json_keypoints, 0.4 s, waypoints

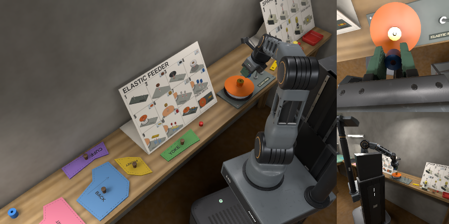R -77 -379 961, 11 -33 -94, -95 -30 0, 27. Base. Camera 663 452 1906, -27 -60 -75, -92 40 0
{"arm": {"points": [-90.2, -340.1, 1074.2, -55.2, -372.3, 961.5, -99.8, -386.2, 961.3]}, "base": [0.0, 0.0, 0.000]}

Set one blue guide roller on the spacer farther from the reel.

{"arm": {"points": [-225.6, -416.5, 1043.9, -201.7, -452.1, 931.4, -220.6, -458.8, 931.2]}, "base": [0.2, 0.0, 0.000]}
